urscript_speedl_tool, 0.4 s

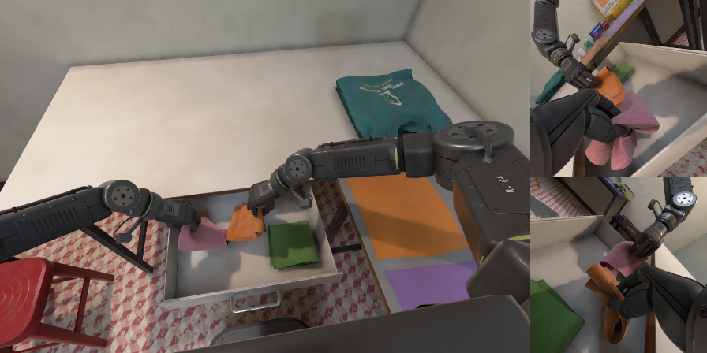R -11 609 313, -3 100 -1, -98 -3 -19, 0, tips 18 35 103, 20 50 107, 3 45 104, -11 40 102, -23 42 92. L -205 610 263, 3 100 2, -99 3 -10, 4, tips 11 -33 104, 17 -50 105, 2 -49 106, -10 -43 102, -23 -45 92. Base. Head -9 54. Camera 1393, 0 81 58, 100 0 0

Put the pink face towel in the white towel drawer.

speedl(in_tool([0.019, 0.000, 0.064, -0.01, 0.00, 0.00]), a=5) # right
rq_move(254) # right
set_thumb([0.000, 0.000, 0.000]) # right
set_index([0.000, 0.000, 0.000]) # right
set_middle([0.000, 0.000, 0.000]) # right
set_ring([0.000, 0.000, 0.000]) # right
set_little([0.000, 0.000, 0.000]) # right
speedl(in_tool([0.022, 0.002, 0.062, 0.00, 0.00, 0.00]), a=5) # left
rq_move(255) # left
set_thumb([0.000, 0.000, 0.000]) # left
set_index([0.000, 0.000, 0.000]) # left
set_middle([0.000, 0.000, 0.000]) # left
set_ring([0.000, 0.000, 0.000]) # left
set_little([0.000, 0.000, 0.000]) # left
set_base([0.000, 0.000, 0.000])
set_head([0.00, 0.00])
